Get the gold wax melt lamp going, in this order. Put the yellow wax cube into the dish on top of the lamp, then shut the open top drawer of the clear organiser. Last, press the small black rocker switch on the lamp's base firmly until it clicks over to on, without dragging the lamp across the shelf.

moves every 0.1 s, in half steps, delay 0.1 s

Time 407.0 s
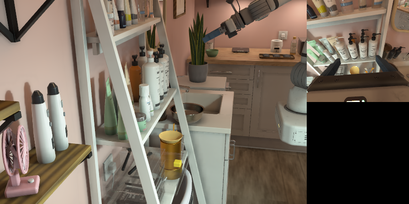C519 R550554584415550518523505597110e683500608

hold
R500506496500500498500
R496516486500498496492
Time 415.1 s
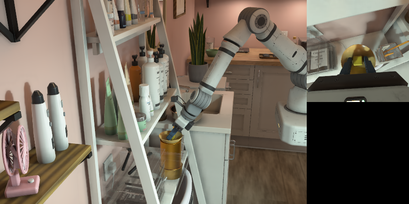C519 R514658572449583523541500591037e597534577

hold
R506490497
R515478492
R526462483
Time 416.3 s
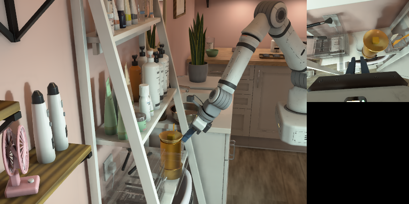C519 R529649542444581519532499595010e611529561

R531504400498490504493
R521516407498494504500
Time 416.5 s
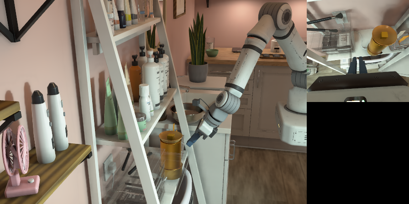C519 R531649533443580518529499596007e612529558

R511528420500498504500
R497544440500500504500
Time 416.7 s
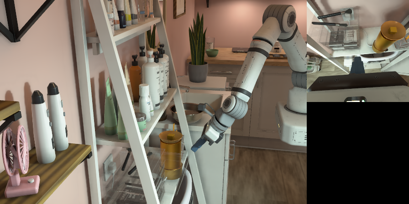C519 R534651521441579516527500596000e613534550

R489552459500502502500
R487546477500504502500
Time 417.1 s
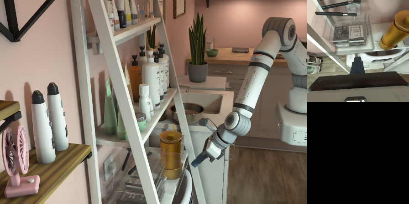C519 R532661513440578518528500596000e610542544

hold
hold
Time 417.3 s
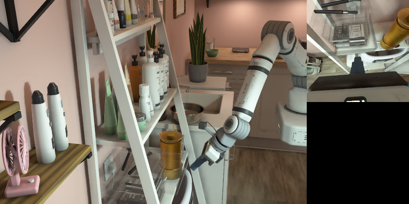C519 R532662513440578518529500596000e609544543

hold
R494500503
R485500506
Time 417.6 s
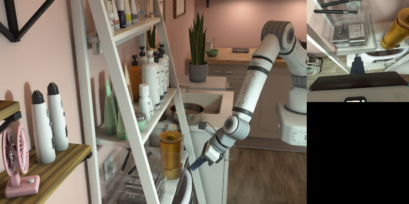C519 R531662513440578518529500596000e609544544

R473500509
R465498512500502498500
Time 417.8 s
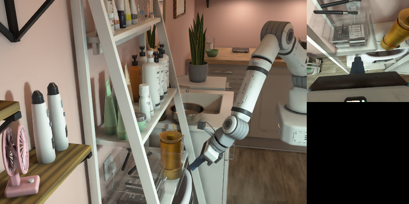C519 R529662513440578518528500596000e608545544

R453498515
R446500516
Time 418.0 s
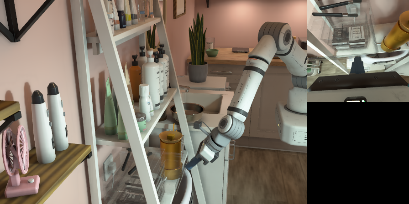C519 R525662515440578518529500596000e605546546

R440502519
R440500517
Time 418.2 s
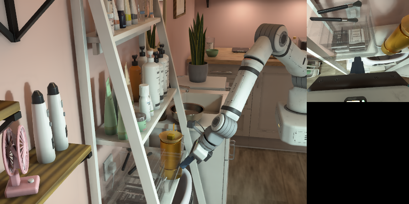C519 R521662516441578519530500596000e604548546

R446498516
R451498516
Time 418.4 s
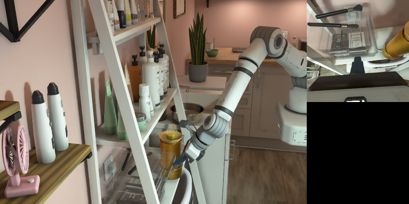C519 R513663518441578518529500596000e599551549

R465498510
R479500507
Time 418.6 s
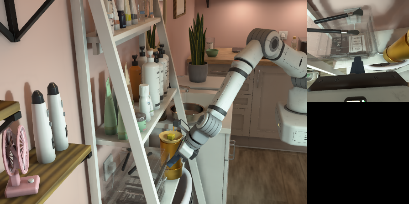C519 R509662520441578518529500596000e598552549

R490500503
hold
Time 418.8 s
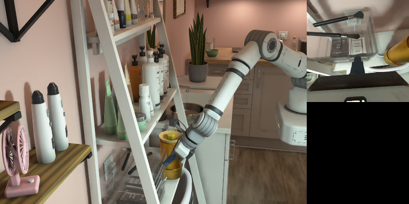C519 R506663521440578518529500596000e597553550

hold
R500498500
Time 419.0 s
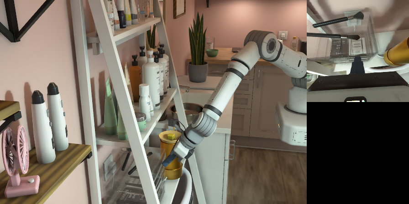C519 R506662521440578518529500596000e597553550

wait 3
R498500500
R496500500
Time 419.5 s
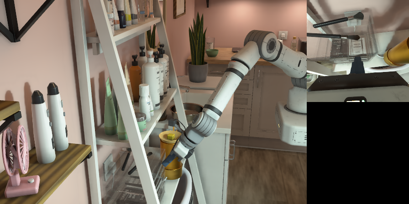C519 R506662521440578518529500596000e597553550

R496500502
R496500502
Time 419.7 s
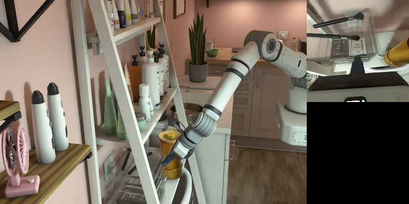C519 R505662521440578518529500596000e597553550

R496498500
R496498500500498502500
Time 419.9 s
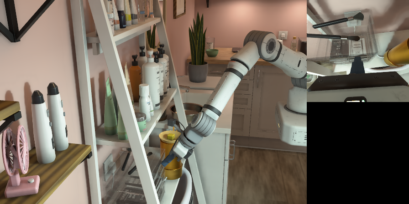C519 R505662521440578518529500596000e596554550

R496500502
R496500502500500500500
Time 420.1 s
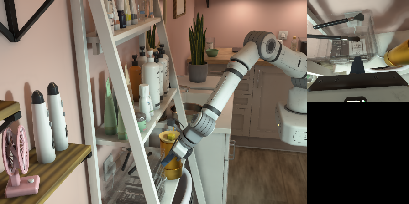C519 R504662521440578518529500596000e596554550

R496500500
R500500500
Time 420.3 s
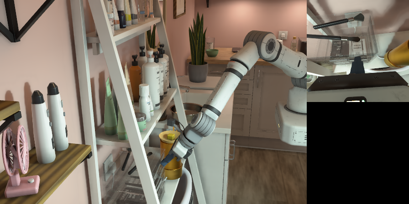C519 R504662521440578518529500596000e596554551

hold
hold
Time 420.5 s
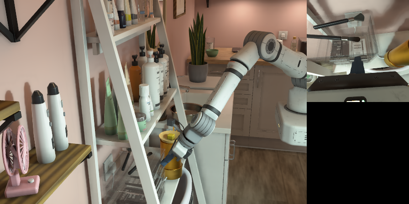C519 R504662521440578518529500596000e596554550

hold
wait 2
R512500501502498502500
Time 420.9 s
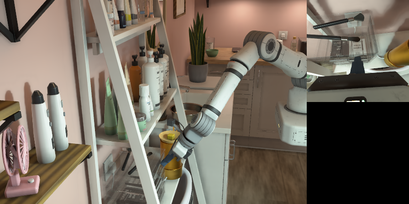C519 R504662521440578518529500596000e596554550

R527500503506496501500
R550502510510492503500
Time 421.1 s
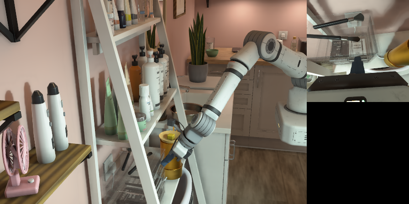C519 R506663521439577518528499596000e597552550

R565510527515488504500
R564522551517488504500
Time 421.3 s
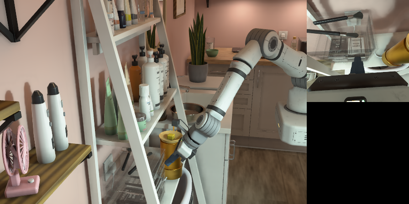C519 R510663522438576519526496597000e599551550

R555530572514490502500
R544536585512494501500
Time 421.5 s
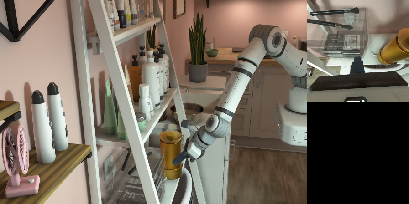C519 R519666529436574521520489597000e601547551

R537538590510496501500
R533540593506496499500
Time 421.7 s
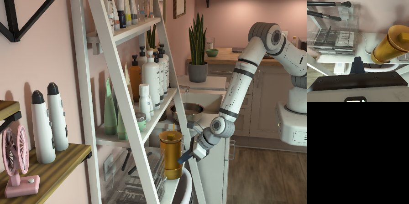C519 R523669539435572523518486597000e599546553

R533542593504496498500
R533540591502498496500
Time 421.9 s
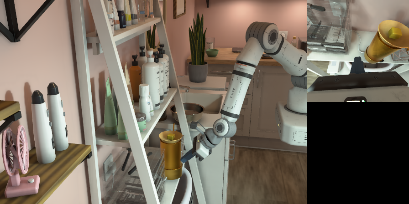C519 R527674549435572523516484597000e597546557

R532540589498500496500
R533542591495500494500
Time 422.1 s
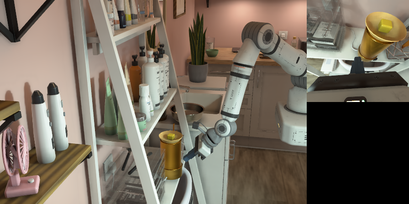C519 R530677556436573523516483597000e596546559

R533544591493502495500
R526546584489504495500
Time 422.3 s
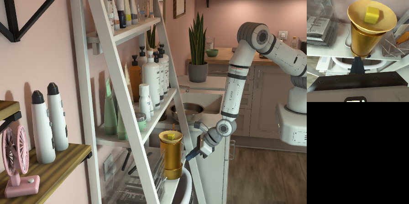C519 R533682566437575522515485598000e592547564

R514548573485504496500
R498550555486502498500
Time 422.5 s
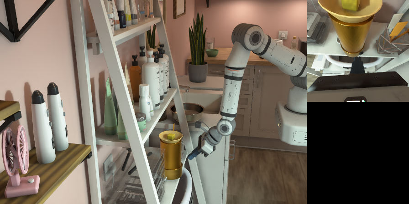C519 R536686575439576520517488598000e588550570

R484550536486502500500
R480540516488500501500
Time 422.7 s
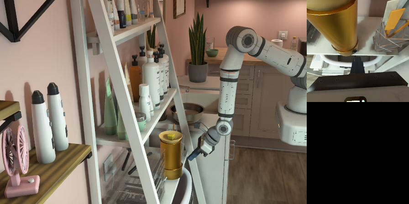C519 R537692581440578516517494598000e584553576

R483526506492500501500
R490512501
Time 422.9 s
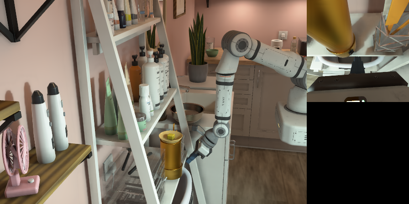C519 R534697583440579512518498598000e581558579

R496504500
hold
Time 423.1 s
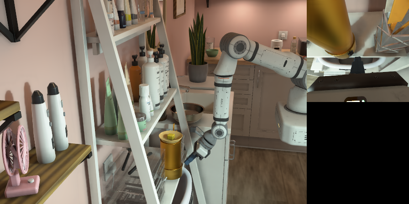C519 R533698583439579511518500598000e580559580

hold
R500498500
R498496498
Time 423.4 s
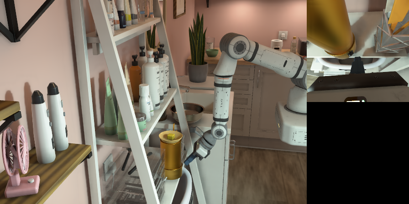C519 R533699584439579511518500598000e580559580

R496494498498500500500
R492494497
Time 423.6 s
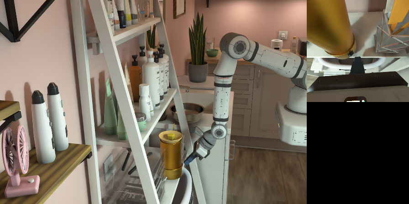C519 R533698583439579511518500598000e580559580

R492496497
R491498495
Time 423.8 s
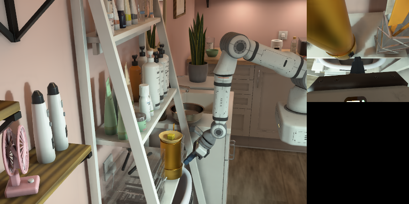C519 R532698583439579511518501598000e580559580

R493498495
R493498495
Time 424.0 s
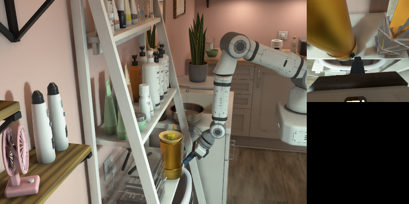C519 R531697583439579511518500598000e580559580

R493498495
hold
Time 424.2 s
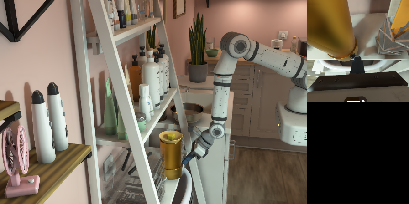C519 R530697582439579511518500598000e580558580

hold
R498500500
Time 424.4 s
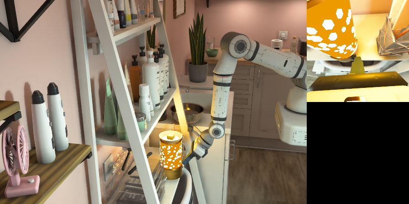C519 R530697582439579511518500598000e580558579

hold
R500500500
R508496503
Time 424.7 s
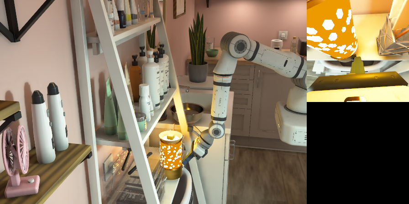C519 R530697582439579511518500598000e580558580

R519492504500500498510
R533484504502498496509
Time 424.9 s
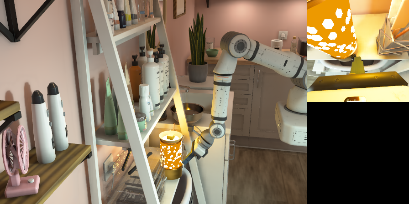C519 R531697582440579511518500598000e581558580

R544476501501498494540
R558466493503496494500
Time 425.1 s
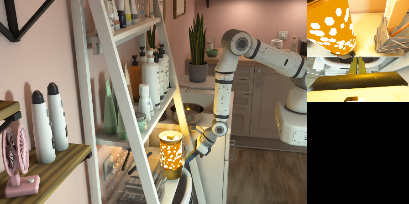C519 R536694583441580511517499599008e583554580

R569460486503492494540
R569462484501492494540
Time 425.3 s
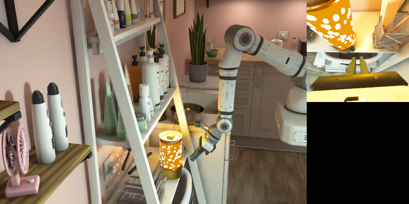C519 R541691582443581510515498599016e584551579

R559466485501492494540
R541476489501494494540
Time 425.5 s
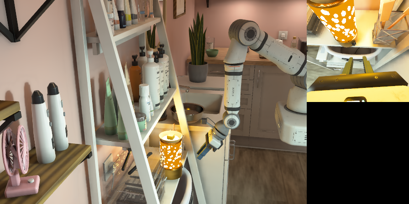C519 R549686580444582509512498599034e588546577

R525486493502496496537
R512494497
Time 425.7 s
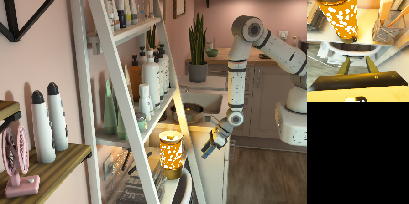C519 R553684579446583508510497599056e591541576

R504498500
hold
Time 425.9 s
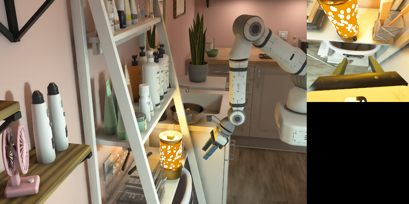C519 R554684579446584508509496599070e592541576

hold
hold
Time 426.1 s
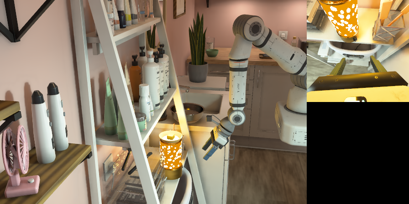C519 R554684579446584508509496599075e592541576

hold
hold
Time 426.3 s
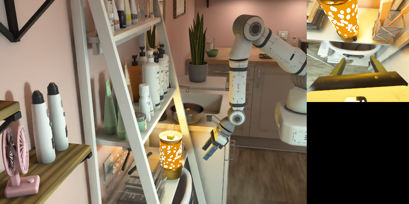C519 R554684579446584508509496599075e592541576

hold
hold
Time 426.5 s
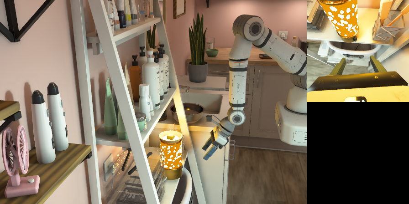C519 R554684579446584508509496599075e592541576

hold
hold
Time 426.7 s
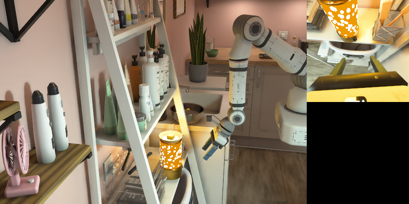C519 R553684579446584508509496599075e592541576

done
